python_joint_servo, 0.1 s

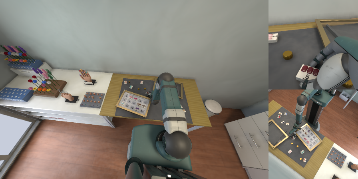R joints -4 80 100 -52 53, 609 73 23, 37 51 -78, 81 -59 0, 19, tips 15 23 124, 15 70 125, 6 44 74. Torso joints 807. Base. Camera 11 181 967, 56 6 -83, 11 -99 0
arm.servo_j([-0.067, 1.400, 1.750, -0.909, 0.927])
arm.gripper.move(0.019)
arm.move_thumb(0.015, 0.023, 0.124)
arm.move_index(0.015, 0.070, 0.125)
arm.move_middle(0.006, 0.044, 0.074)
torso.move(0.807)
base.move(0.000, 0.000, 0.000)

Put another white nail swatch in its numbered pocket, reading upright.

arm.servo_j([-0.068, 1.376, 1.748, -0.841, 0.853])
arm.gripper.move(0.004)
arm.move_thumb(0.015, 0.028, 0.123)
arm.move_index(0.015, 0.065, 0.124)
arm.move_middle(0.006, 0.044, 0.072)
